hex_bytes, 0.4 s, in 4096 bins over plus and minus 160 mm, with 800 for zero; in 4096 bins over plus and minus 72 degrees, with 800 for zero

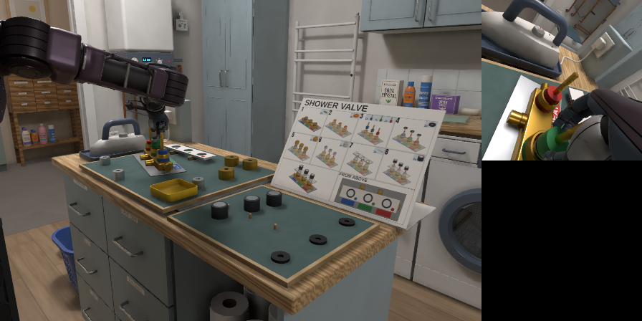R -302 270 1259, 0 100 -1, -10 0 99, 25, tips 12 21 104, 20 58 105, 5 59 105, -9 35 47, -18 35 42. Base. Camera 372, 0 27 96, 100 0 0

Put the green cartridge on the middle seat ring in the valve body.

7FA80E8D47F68007FFDD07F679082780A8378148028318137FC8107FD800800800800800800
